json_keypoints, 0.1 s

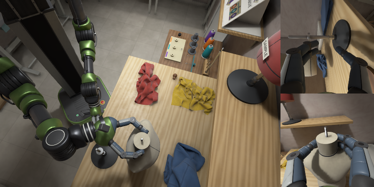R 802 161 429, 71 69 -12, 70 -72 0, 46, tips 0 -32 145, 12 30 146, -12 33 147. L 608 33 88, 92 -29 -26, -25 8 -97, 44, tips 0 31 145, 12 -30 147, -12 -30 146. Camera 863 104 926, -37 25 -89, 52 86 3
{"right": {"points": [716.4, 77.9, 443.3, 778.4, 184.8, 428.6, 824.8, 137.4, 428.8], "thumb": [0.0, -31.9, 144.6], "index": [11.5, 30.0, 146.5], "middle": [-11.5, 32.8, 146.6]}, "left": {"points": [497.4, 67.9, 119.1, 599.7, 35.1, 56.7, 615.7, 30.0, 118.6], "thumb": [0.0, 31.1, 144.9], "index": [11.5, -30.2, 146.6], "middle": [-11.5, -30.2, 146.3]}}

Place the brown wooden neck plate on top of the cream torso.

{"right": {"points": [703.6, 37.9, 503.8, 761.2, 145.3, 489.1, 800.4, 111.9, 489.2], "thumb": [0.0, -8.8, 137.6], "index": [11.5, 11.0, 141.5], "middle": [-11.5, 11.9, 141.6]}, "left": {"points": [497.1, 67.5, 119.3, 599.4, 34.7, 56.9, 615.4, 29.6, 118.7], "thumb": [0.0, 31.3, 145.0], "index": [11.5, -30.1, 146.6], "middle": [-11.5, -30.8, 146.4]}}
